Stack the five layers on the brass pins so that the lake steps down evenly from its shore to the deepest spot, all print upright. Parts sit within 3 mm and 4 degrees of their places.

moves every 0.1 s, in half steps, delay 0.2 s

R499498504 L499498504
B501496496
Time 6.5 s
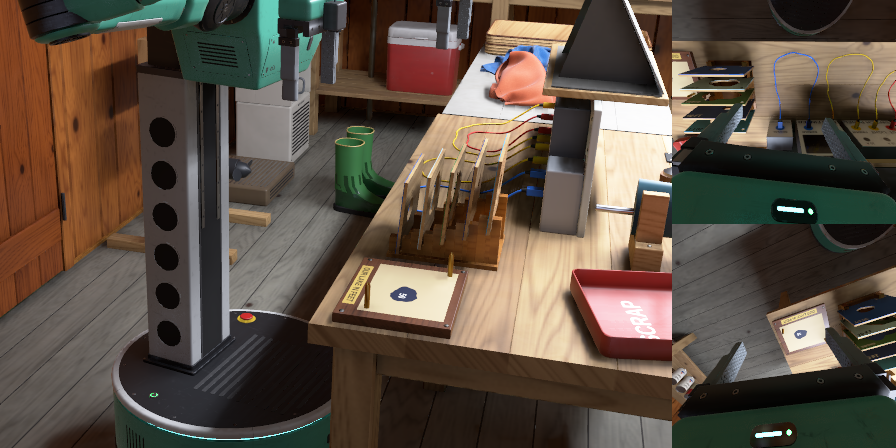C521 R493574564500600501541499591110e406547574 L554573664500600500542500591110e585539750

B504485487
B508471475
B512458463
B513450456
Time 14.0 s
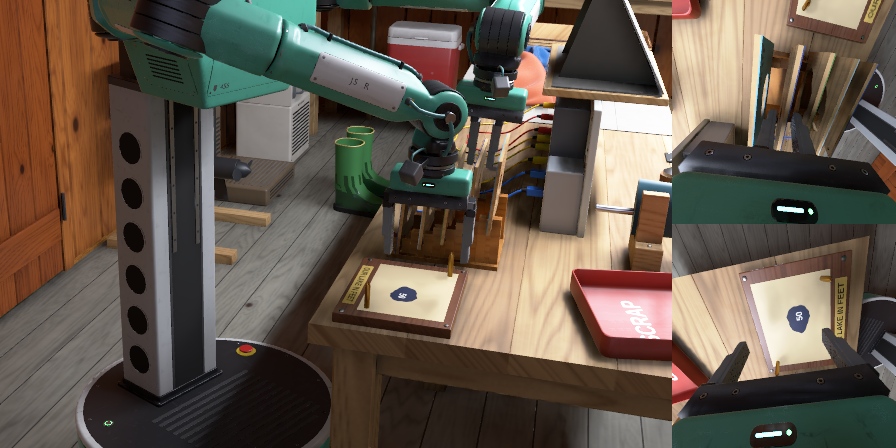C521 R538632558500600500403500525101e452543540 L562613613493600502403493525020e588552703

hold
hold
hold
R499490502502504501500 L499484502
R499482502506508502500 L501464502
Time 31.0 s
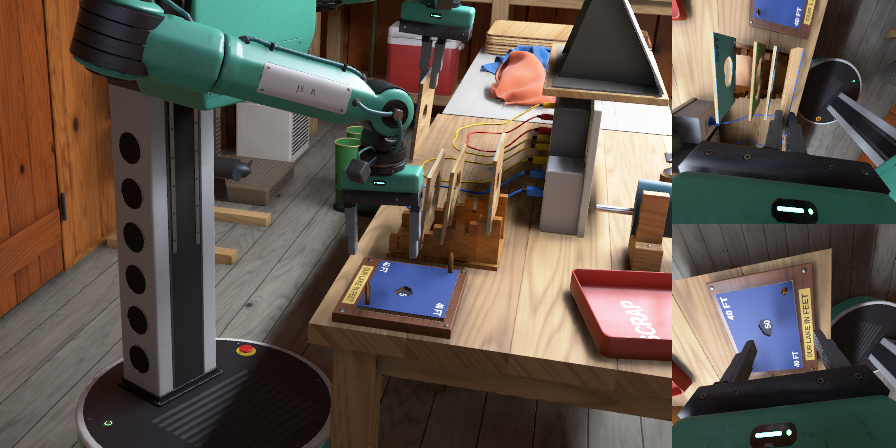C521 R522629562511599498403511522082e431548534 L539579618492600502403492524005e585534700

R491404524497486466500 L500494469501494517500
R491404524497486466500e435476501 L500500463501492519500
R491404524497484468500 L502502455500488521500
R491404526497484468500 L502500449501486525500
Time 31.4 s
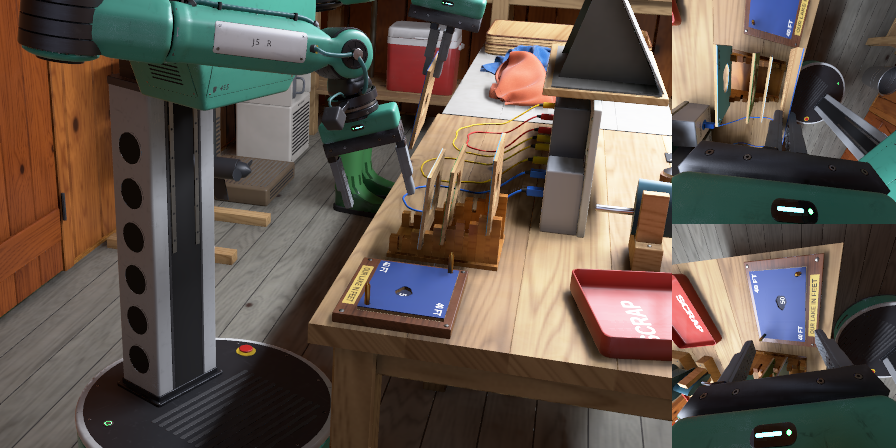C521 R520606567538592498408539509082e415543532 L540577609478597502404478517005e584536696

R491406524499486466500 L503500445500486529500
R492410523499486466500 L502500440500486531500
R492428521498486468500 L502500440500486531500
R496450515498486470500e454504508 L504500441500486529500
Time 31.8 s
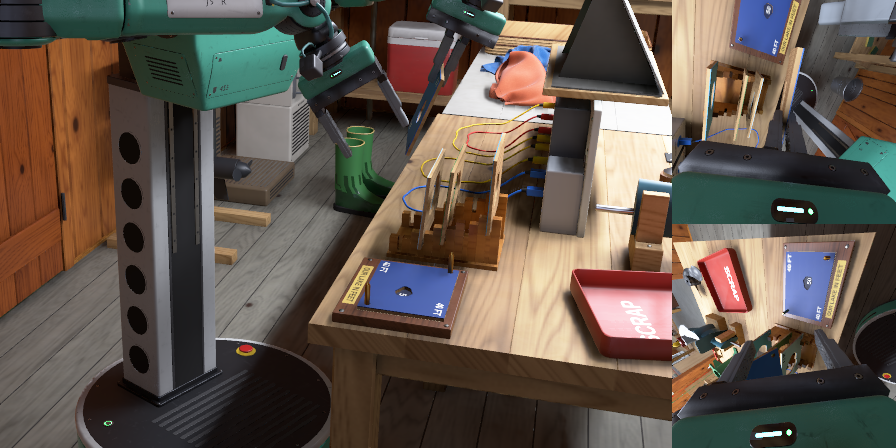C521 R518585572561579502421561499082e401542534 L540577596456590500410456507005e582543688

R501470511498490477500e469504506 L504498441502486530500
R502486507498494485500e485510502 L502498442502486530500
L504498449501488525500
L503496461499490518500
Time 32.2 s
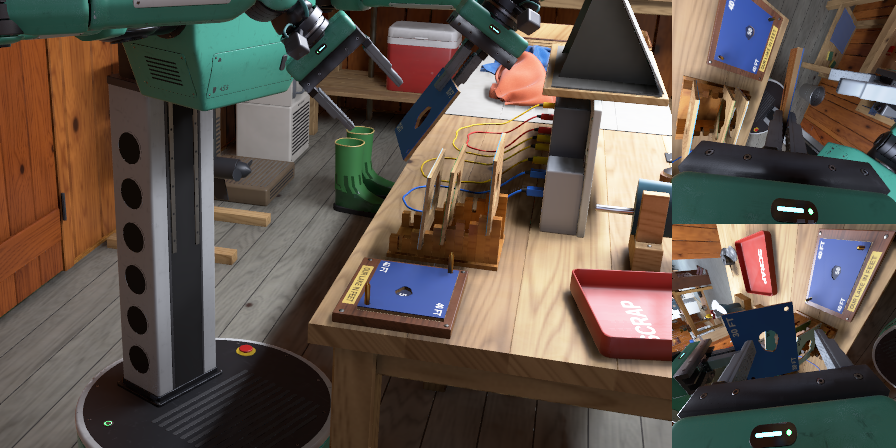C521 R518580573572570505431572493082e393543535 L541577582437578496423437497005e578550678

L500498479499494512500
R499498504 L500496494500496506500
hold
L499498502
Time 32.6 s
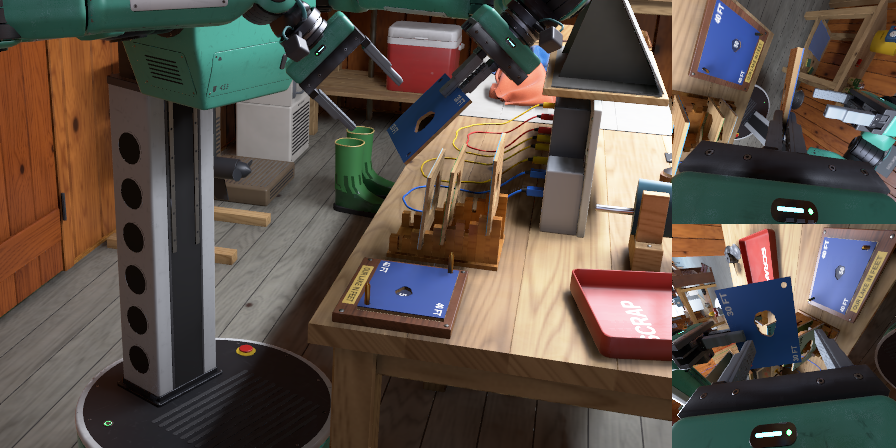C521 R518580573572569505431572493082e392544535 L542577577431572493428431494005e575553674

hold
hold
R508506502500500500467
R515514500
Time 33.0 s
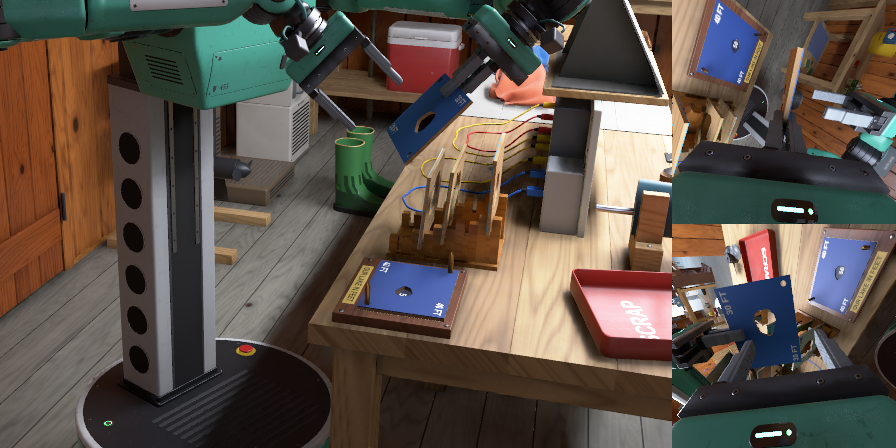C521 R518580573572570505431572493082e392544535 L542577577431572493428431494005e575553674

R526526497502500499500
R533534493
R535534495
R530528496501500498500
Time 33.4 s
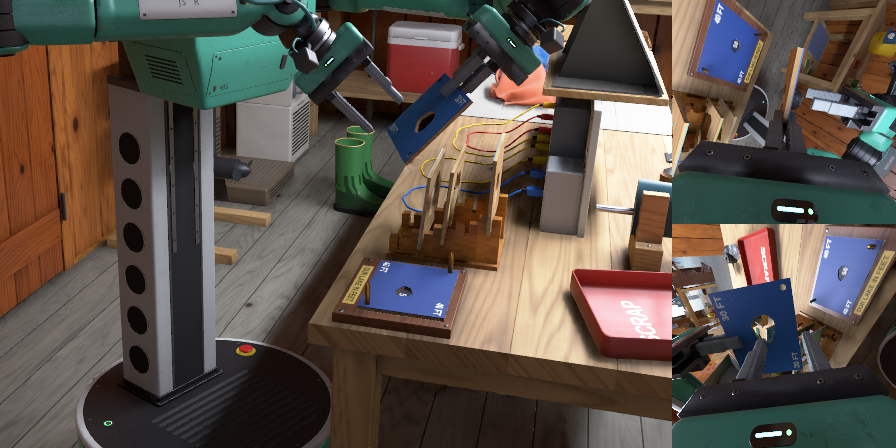C521 R523586572572569506431572494049e397545534 L542577577431572493428431494005e575553674

R525522501
R518516503
R513510504
R510506503
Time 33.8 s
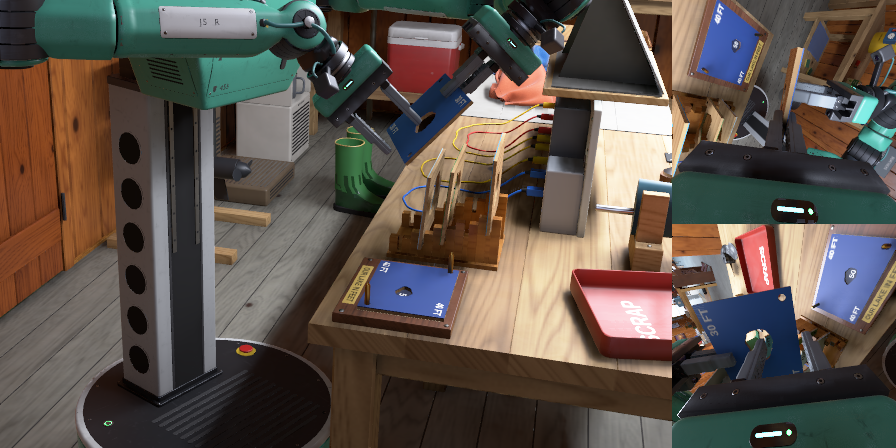C521 R529592571573569507432573494049e403548533 L542577577431572493428431494005e575553674

hold
R501500504
R499498504500500500460
R499498504500500500460
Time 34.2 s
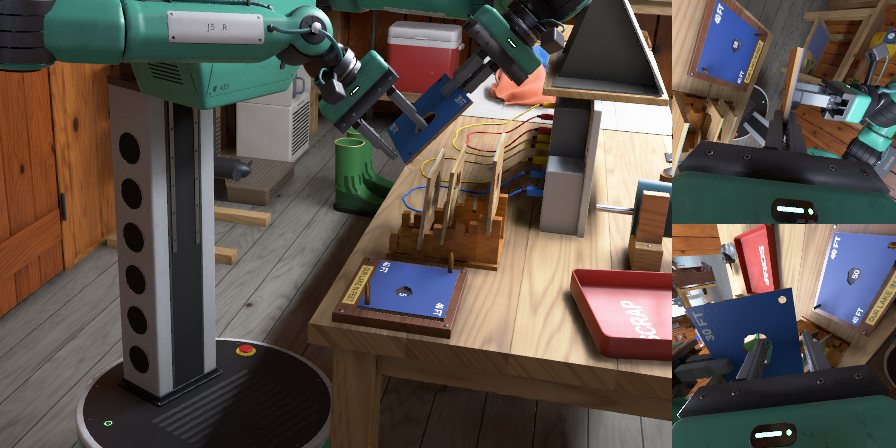C521 R530593571573568507432573494048e404548532 L542577577431572493428431494005e575553674

R499498502500500500461
hold
L499498504500500500514
hold
hold
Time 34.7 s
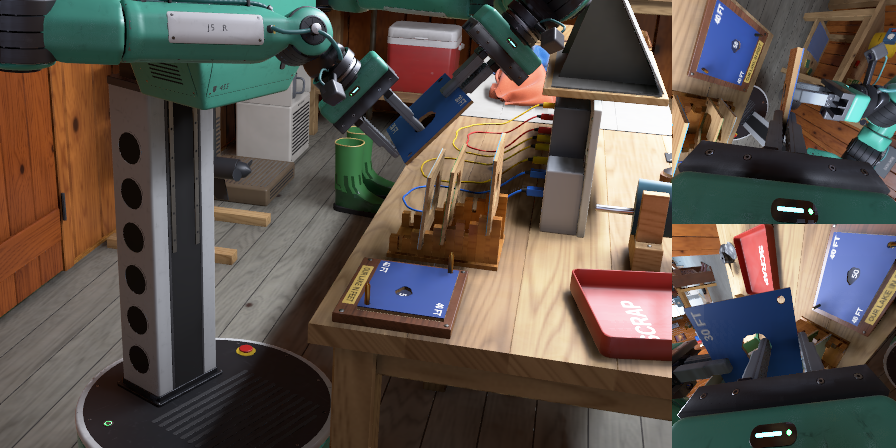C521 R530593571572569507432573494039e404548532 L542577577431572493428431494008e575553674

R501496504
L501496504
R499498504 L511486505
R498500501499502502500 L525474507
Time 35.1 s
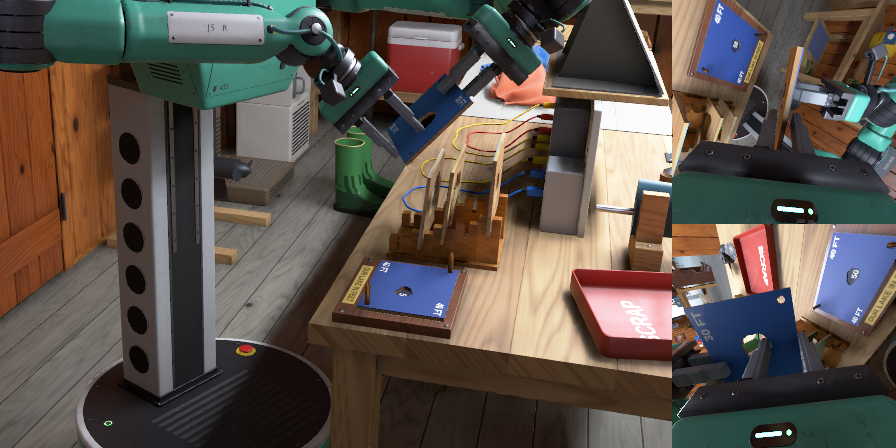C521 R530593571572569507432573494039e405548532 L542576577431572493428431494019e575552674

R496510499500504506500 L536470514499502496500
R495522495501504513500 L539478523498506491500
R491538487500508521500e521494498 L538502536499508483500
R489552480502512530500e534490499 L537528546499512475500
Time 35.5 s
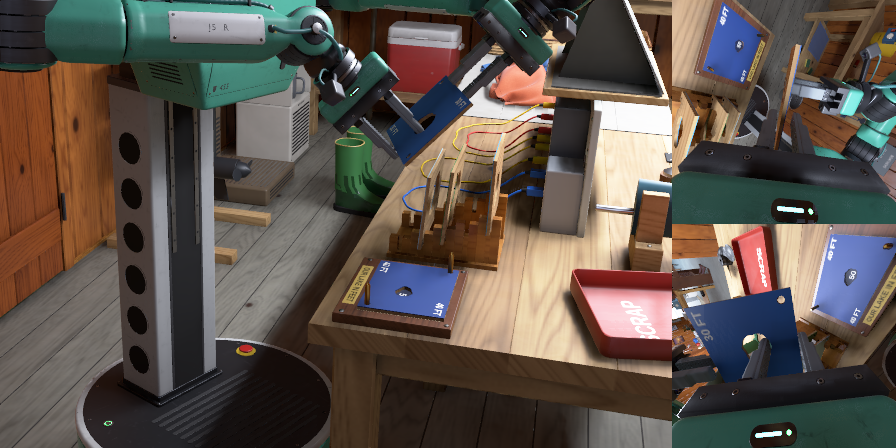C521 R530596570569572505428569496039e406548532 L549571579434574494426433496019e575549675

R488558478503514532500e537492500 L535540553498514470500
R486558477501514534500e540498499 L536544558498516468500
R483556479501514534500 L538542558497516466500
R483558481501514534500 L538544558497516466500
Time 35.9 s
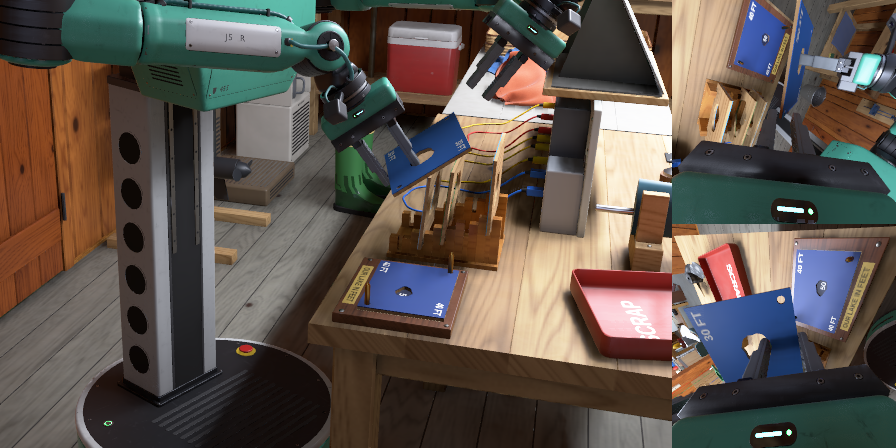C521 R527608565553585502415553504039e413546532 L556579589448586498414448503019e580547684

R485560486503514534500 L538544558499516466500
R488556490503514534500 L538542556499514466500
R491556495501514534500 L537540554498514468500
R492554500501514534500e566506508 L534536551497514472500
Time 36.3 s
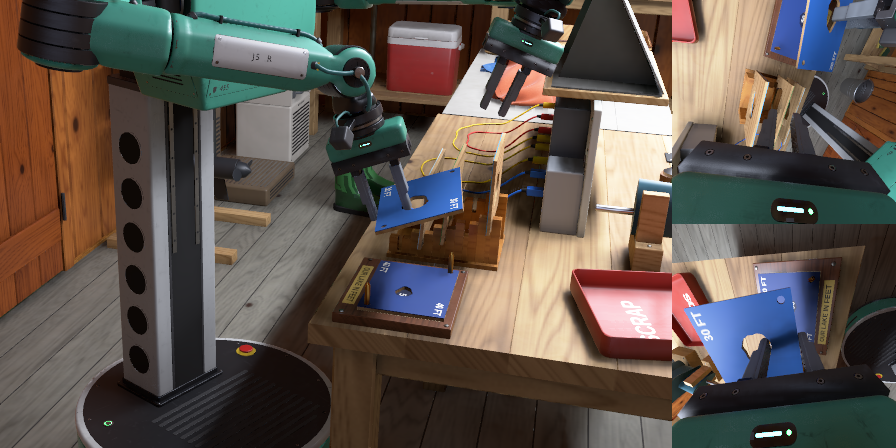C521 R524621561529596499405528514039e423548532 L565589601472596501405472515019e585546695

R491546502500510529500 L527528539498512479500
R493536504500508523500 L516518525500508485500
R495522503501506513500 L507508512500502492500
R498508499501504504500
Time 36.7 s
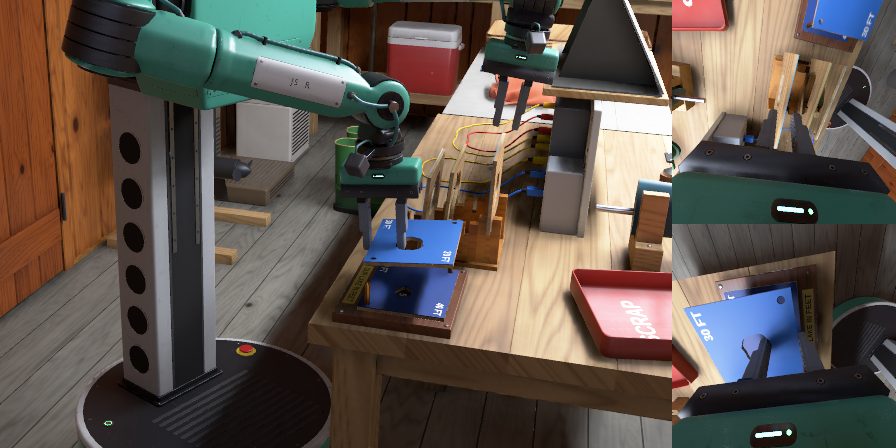C521 R522633560505600498403505523039e436550534 L572597610491600501403491524019e588546703

R498500501 L497496503500500500500
R498498501500500500500
R499498502 L499498502
hold
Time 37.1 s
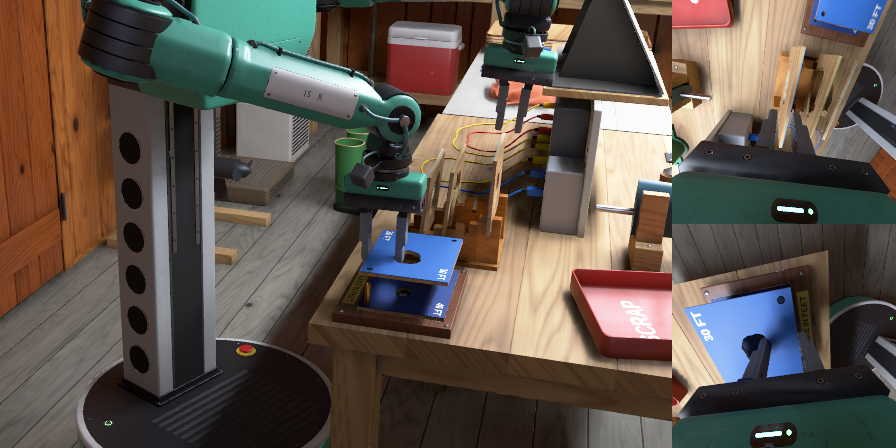C521 R522635560501600499403501526039e437550535 L572597611494600501403493525019e588545703

hold
hold
hold
L498498501
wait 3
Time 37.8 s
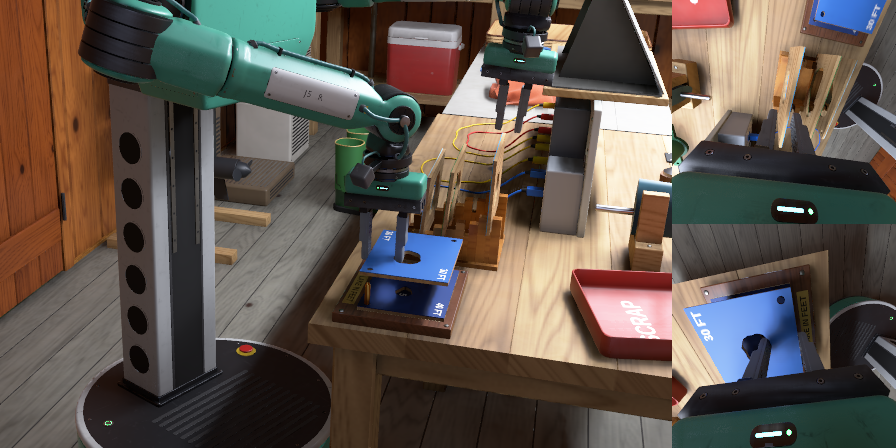C521 R522635560500600499403501525039e437550535 L572597611493600501403493525019e588546703

R498500501 L495498503
R498504501 L493498502
R498508501 L492498500
R498512501502500501500 L490498499
R498518501 L492502500
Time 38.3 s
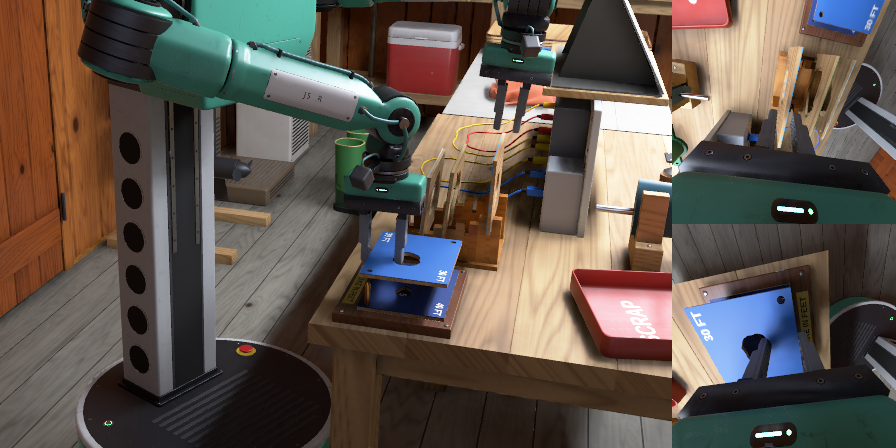C521 R522636560500600499403501525039e437551535 L571597611493600501403493525019e588546703

R498522501 L494508500
R499526502 L495518503
R499530502 L497526503
R499526502e512508501 L499536504
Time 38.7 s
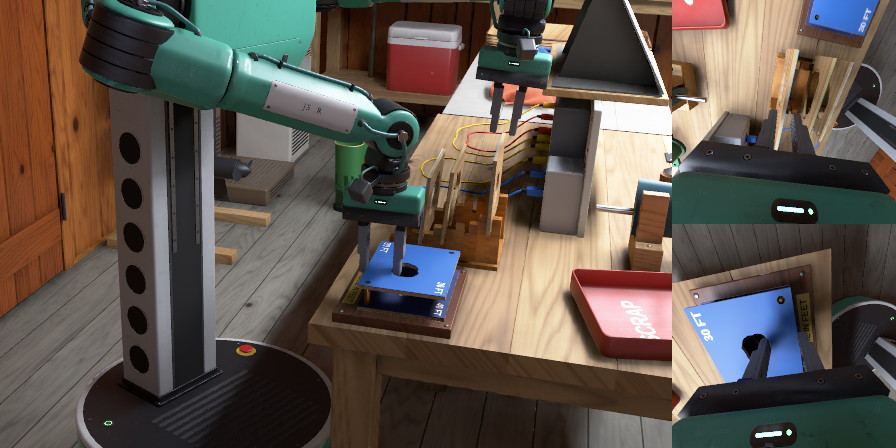C521 R521642560500600500403500526039e438554535 L570599610493600502403493525019e588547702

R499518502e512504501 L497540503e501518498
R499508502e506506502 L497534503e499508496
L497522503e499508496
L497510503e499508496
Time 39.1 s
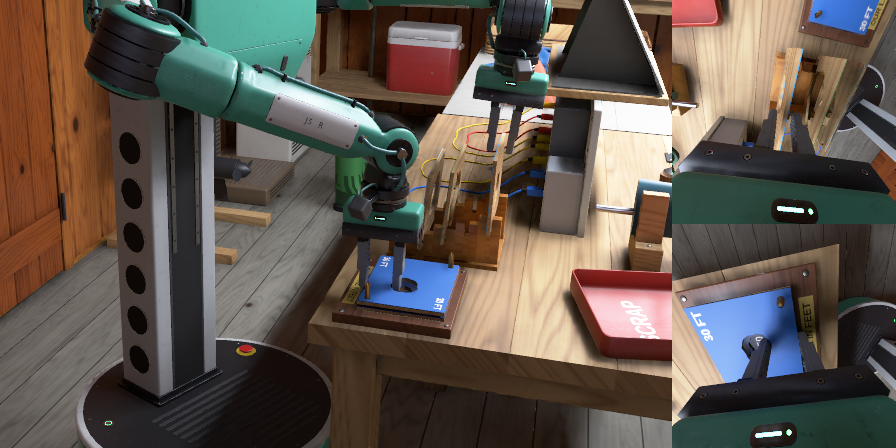C521 R521647560500600500403500526039e439556535 L570608611493600502403493525019e588550702

L499502502e499504496
Le499502496
hold
hold
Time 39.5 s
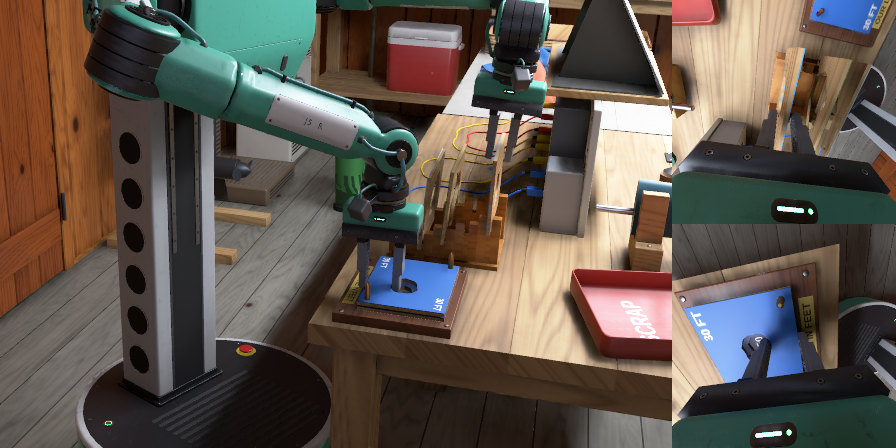C521 R521646560500600500403500526039e439555535 L569609611493600501403493525019e588550702

L498498501501500498480
hold
hold
L497498503499500502500
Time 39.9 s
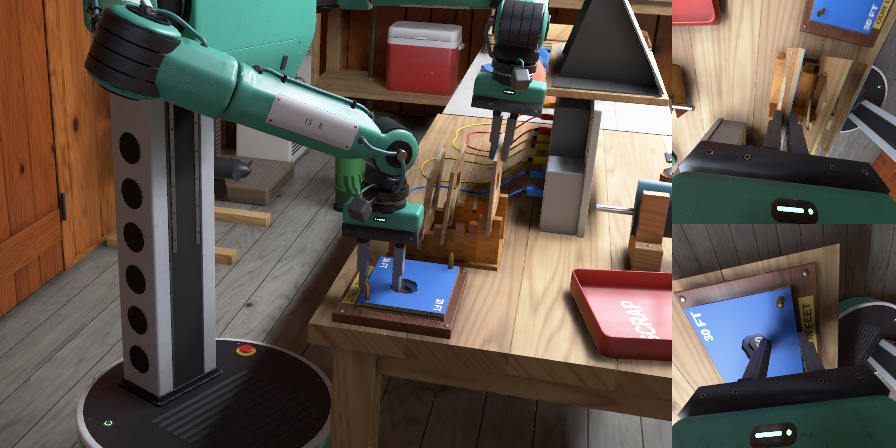C521 R521647560500600500403500525039e439555535 L570609610495600502403495525006e588550702

hold
hold
R499498502500500500510 L495484503
R499498502500500500508 L495464503
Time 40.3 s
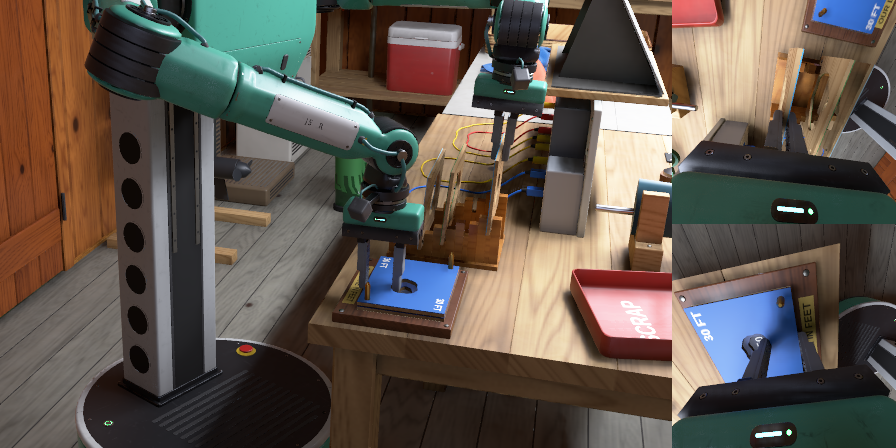C521 R521647560500600500403500525039e439555535 L570609610495600501403495525006e588550702

L497432503
R498494501 L498408501
R498484501 L498402499501498504500
R499470502 L499412496500498506500
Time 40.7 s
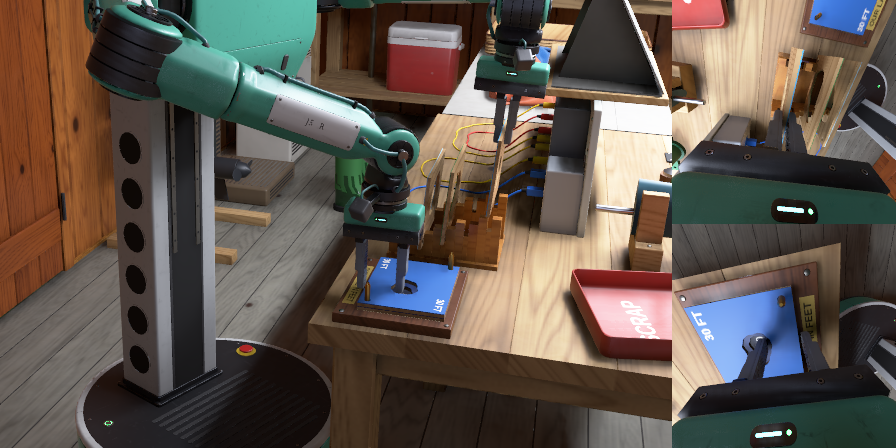C521 R521646560500600500403500525047e439555535 L570597611494600501403494525005e588544703

R501448504499500498500 L494436490501496511500
R502432509498498493530 L489460487501492517500
R505428518497494487500 L484478483500490521500
R510426530498492479500 L481488480501488525500
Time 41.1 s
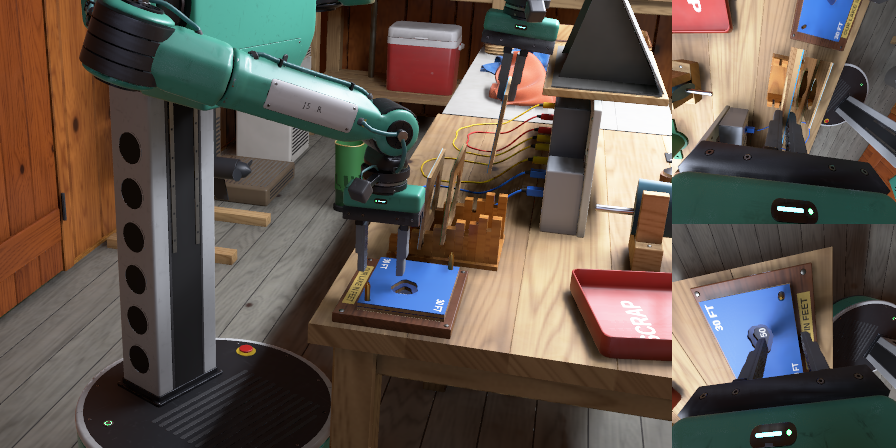C521 R522634561504600499403504524065e436551534 L569582608483599502403483520005e586539700

R514420537497488472500e468474495 L481492480501488525500
R515416544498486468500e469470498 L481492480501488525500
R516412546497486466500 L479492480501488525500
R516410546497486466500 L481494480501488525500
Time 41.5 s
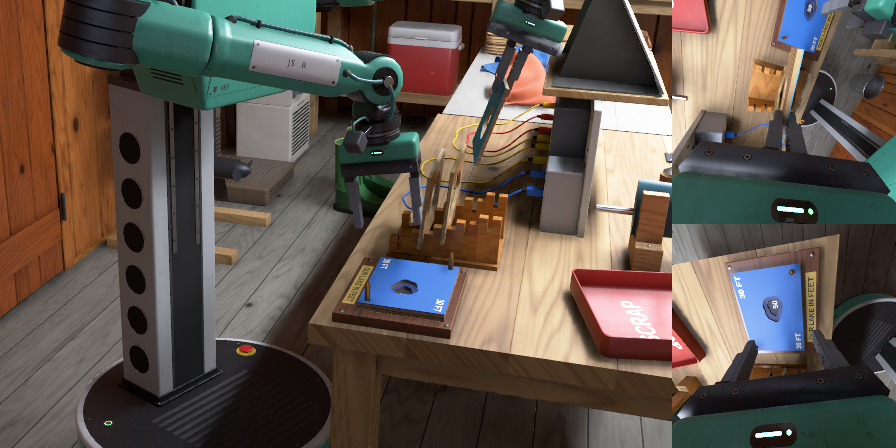C521 R525616570526597498405526515077e429545533 L564580602464593501407464511005e585543696

R517410544497486466500 L481492478501488525500
R516410546497486466500 L481492478501488525500
R516412546497486466500e479482500 L481490478501488525500
R516414546497486466500e483482501 L481490480501488527500
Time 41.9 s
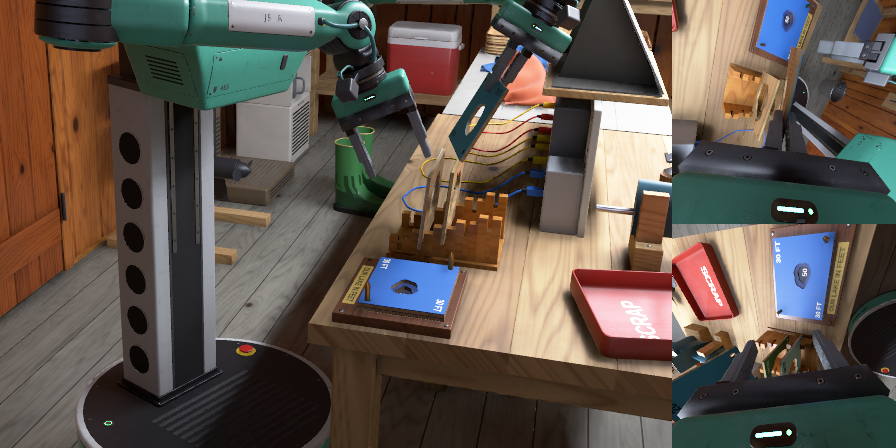C521 R529596579550586500414550504077e422541533 L560579597447585498415447502005e584547691

R514426539498486468500e483490501 L483490481501488525500
R510444530498486470500e480504498 L485492481502490521500
R505466518498490477500 L487492486500492516500
R502484509500494485500 L491494493499494510500
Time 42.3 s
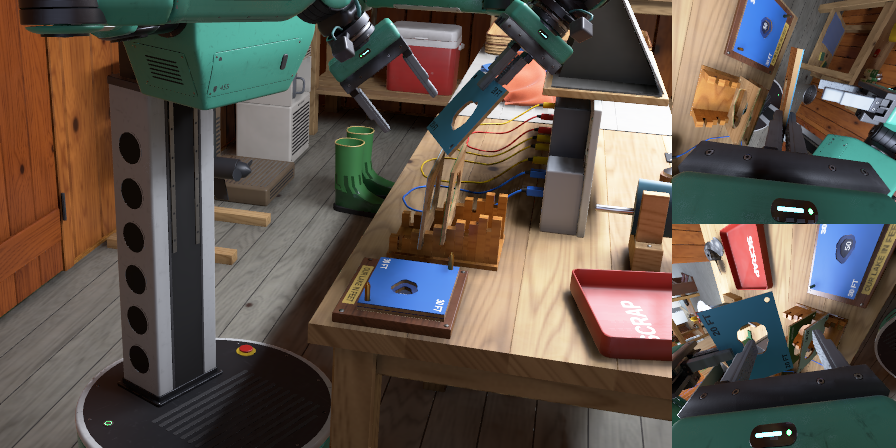C521 R532583586567574504426568495077e417538533 L557577593434575495425433495005e583552688

L496498499500498506500
hold
hold
L499496504
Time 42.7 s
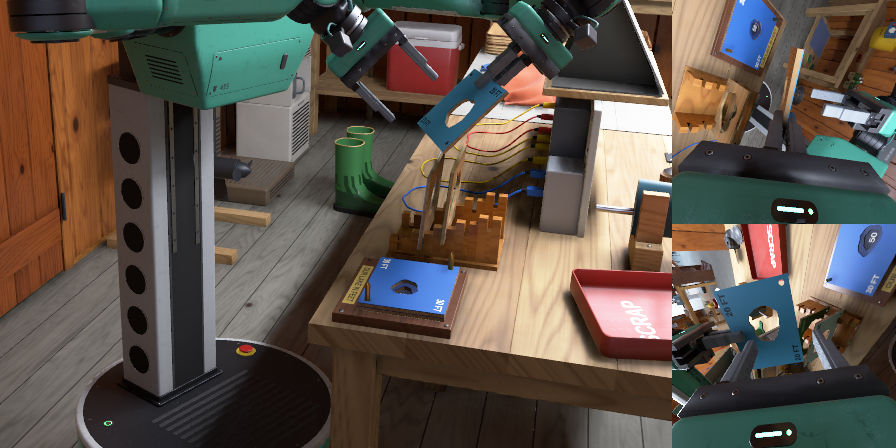C521 R532581587572569506431572494077e415540533 L556577591430571493429429494005e582553687

hold
hold
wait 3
R506506502498500499465 L499496504
R513514497498498499500
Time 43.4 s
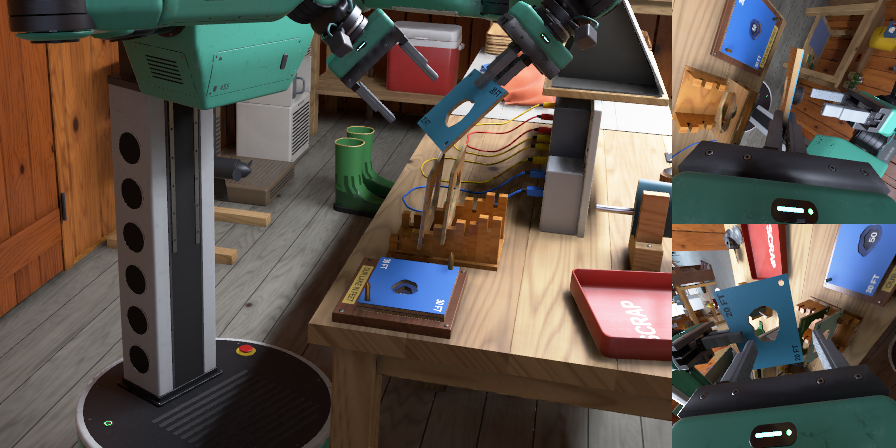C521 R532581587572569506431572494077e415540533 L556577591430571493429430494005e582553687

R522526494498498501500
R529534492498498501500
R529534492498498501500
R525528492498498499500
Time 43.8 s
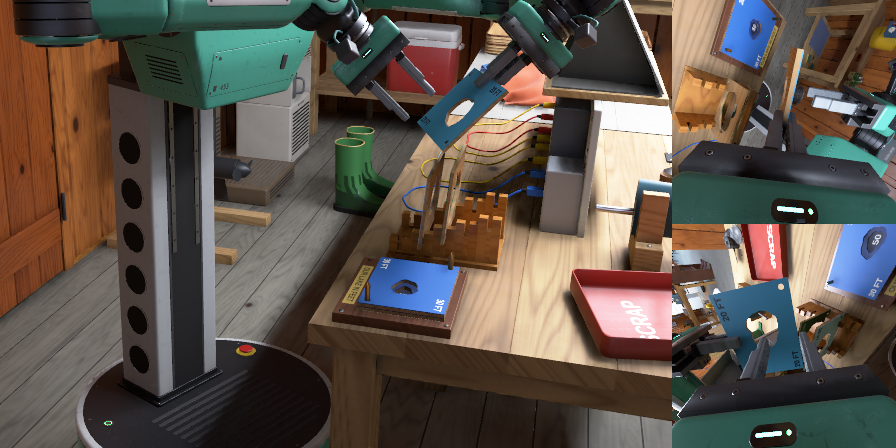C521 R537587585571570506431572492042e420542533 L556576592430571493429430494005e583553687

R521522498498498499500
R518518503
R513512504 L499498504
R509508505
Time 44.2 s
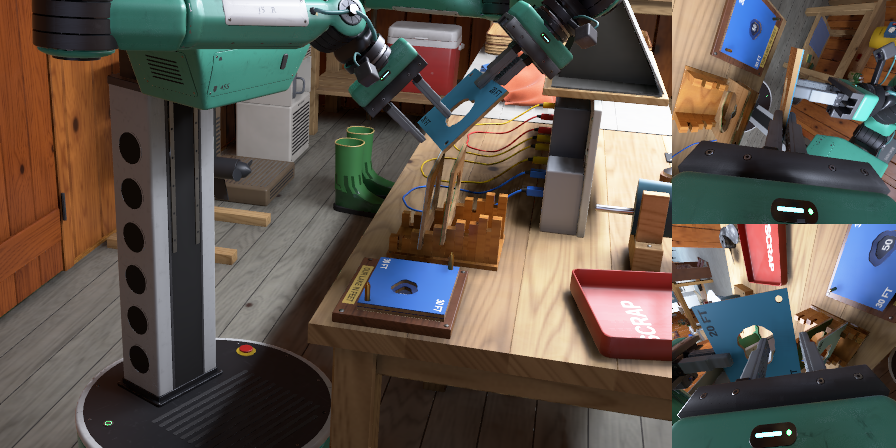C521 R542593584571570506431571490042e424545533 L556576592430571493429430494005e583553687

R503502503
hold
R499498502500500500460
R499498502500500500460
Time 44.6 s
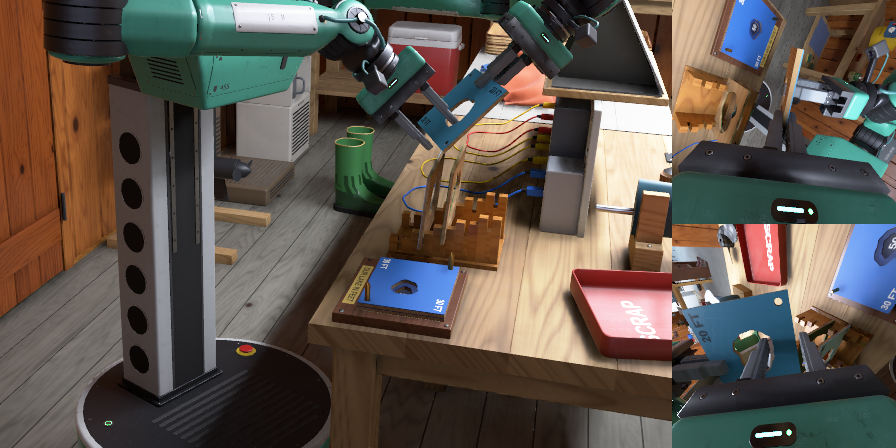C521 R544594584571570506431571490042e426545533 L556576592430571493429430494005e583553687

R499498502500500500463
hold
L499498504500500500514
hold
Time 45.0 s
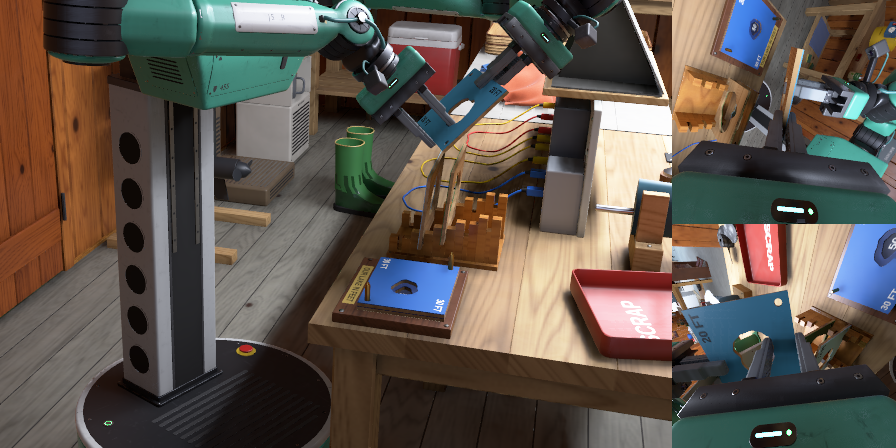C521 R544594584571570506430571490031e426545533 L556576592430571493429430494005e583553687

hold
hold
L499496502
L512486503
R496500501499500502500 L523474506
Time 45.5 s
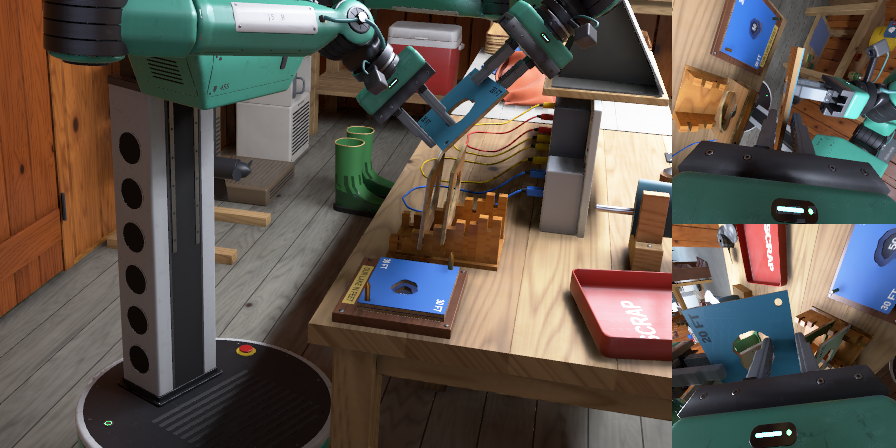C521 R544594584571570506430571490031e426545533 L556576592430571493429430494019e583553687

R488510492500504506500 L526474511499502496500
R481522480501506513500 L522484519499504489500
R468540464502510521500 L503510528499508481500
R457552453503514528500e487494501 L484538535497512474500
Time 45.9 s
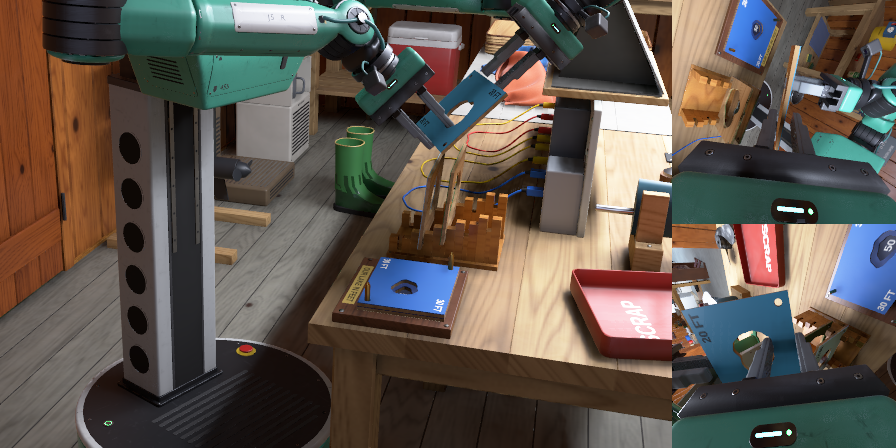C521 R542597582567574504427567492031e425545533 L562572594432573494427432495019e583550688

R452556449502514532500 L475552539498514470500
R451556447501514534500 L472556542498514468500
R451558447503516534500 L471558544497514466500
R454560450503516532500 L473560544497516466500e509496525
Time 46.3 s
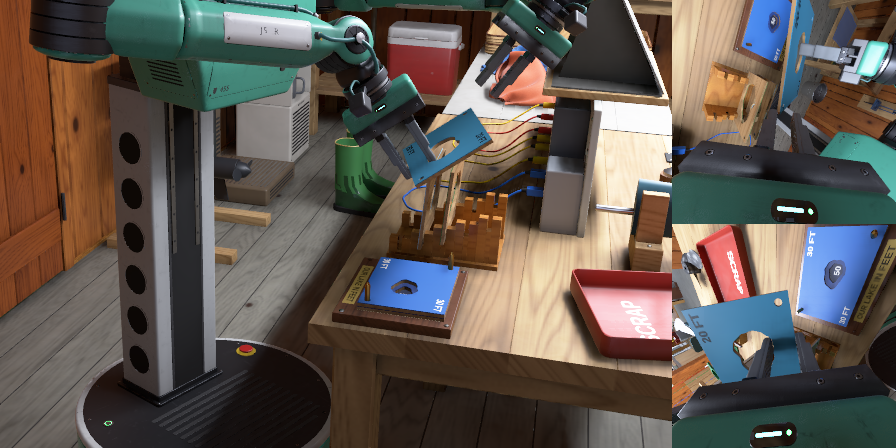C521 R533608571551586500414551500031e421545533 L558581600447585498415447503019e586550695

R463558463503516532500 L474558542498516468500e507492521
R470558475503516534500 L472556542498514468500
R480556488501516534500 L472554542497514468500
R488552499502514532500 L475550539498514468500
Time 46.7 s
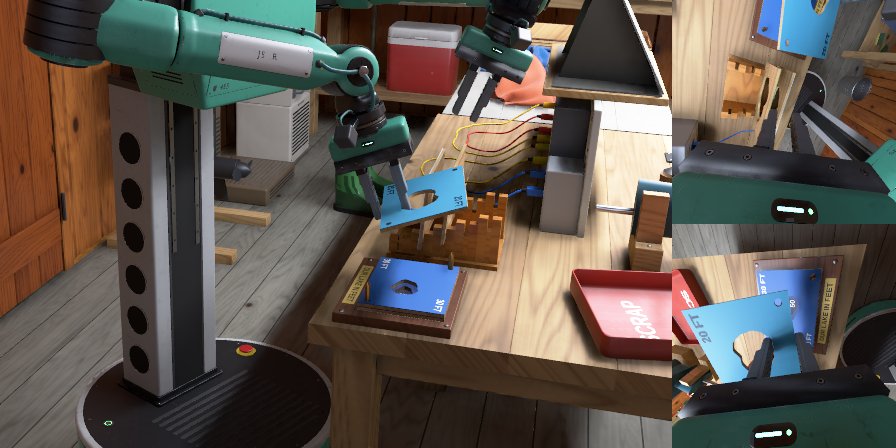C521 R523621561528596498405528513031e424547533 L551595609471596501405471514019e588549701

R493546502501512527500 L481540532499512475500
R496534501500510521500 L486526521499508483500
R495520503501506513500 L490512512
R498508501500502506500 L495502505501502498500
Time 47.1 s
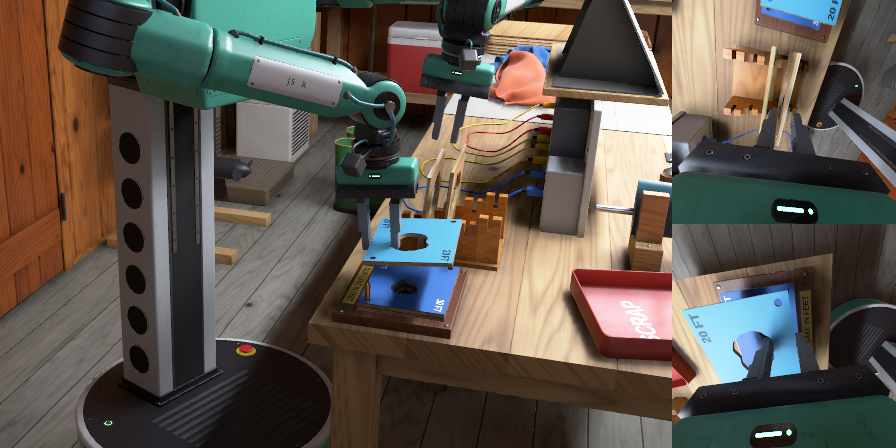C521 R521634560503600498403503524031e435550534 L547606617493600501403493524019e588548702

hold
hold
hold
hold
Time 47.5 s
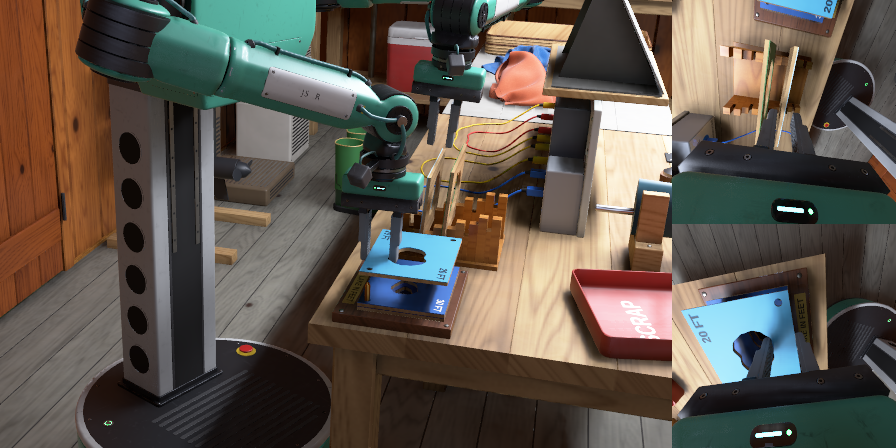C521 R521635560500600498403500524031e436550534 L546606617494600501403494525019e588548702

hold
L499500502
hold
hold
L499498502
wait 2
R499502502500502500500 L498504501
R498506501 L498510501
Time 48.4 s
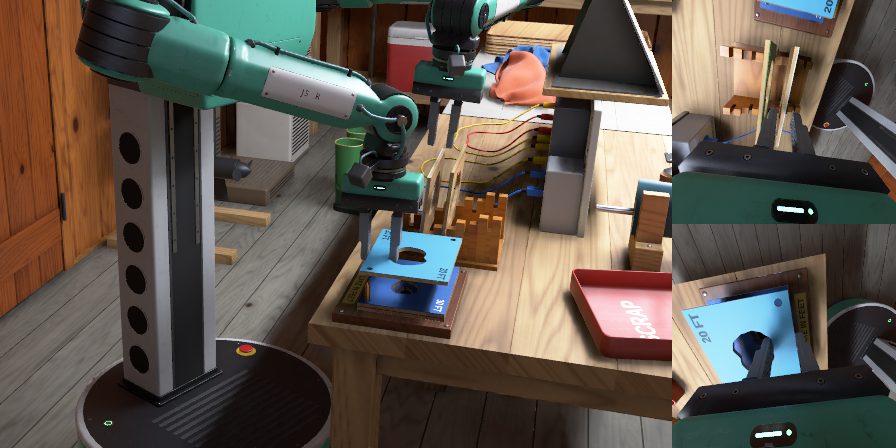C521 R521635560500600498403501524031e436550534 L546606617494600501403494525019e588548702

R498510501 L498520501
R498514501 L496528501
R499518502e510506503 L495536503
R499522502e508504502 L497540503e501524496
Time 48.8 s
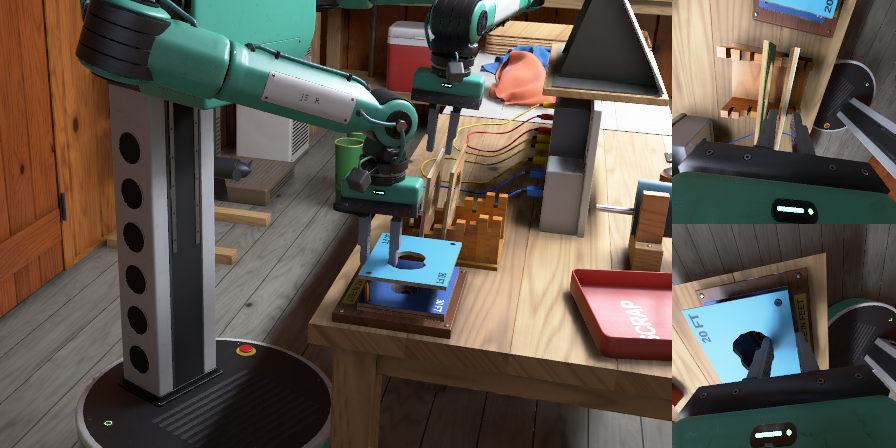C521 R520638560500600498403500525031e436551534 L546611617494600502403494525019e588550701

R499524502 L497534503e499514496
R499524502 L498522501
R499520502 L499514502
R499510502 L499502502
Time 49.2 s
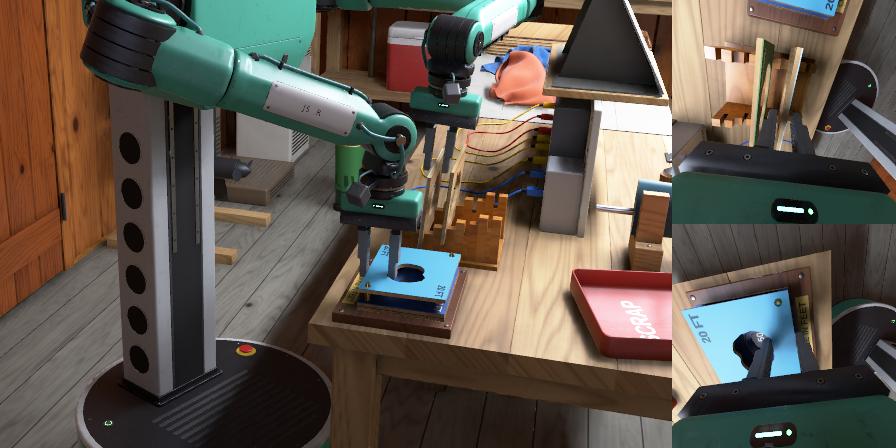C521 R520644560500600498403500525031e438553535 L545619617494600502403494525019e588554701

hold
hold
L499498502500500500480
hold
